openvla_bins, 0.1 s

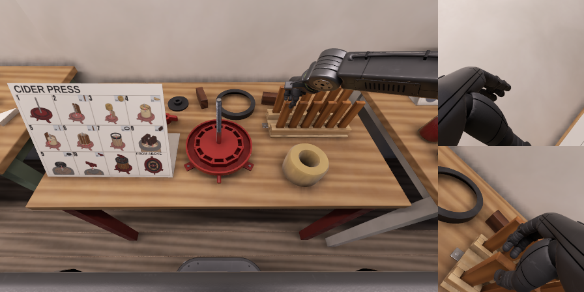R 232 -145 622, -1 58 82, 0 -82 58, 24, tips 13 22 104, 20 59 105, 5 59 105, -8 34 55, -18 32 50. L -404 -168 323, 27 0 96, -34 94 9, 81, tips 13 10 103, 18 -89 104, 3 -90 105, -11 -90 102, -24 -88 86. Base. Head 0 54. Camera 586, 0 -58 -81

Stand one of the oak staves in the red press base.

128 129 128 128 128 128 53 128 130 127 128 127 127 128 127 128 128 128 128 128 128 128 128 128 128 128 128 128 255 128 128 128 128 128 128 128 128 128 128 128 128 128 128 128 128 128 128 128 128
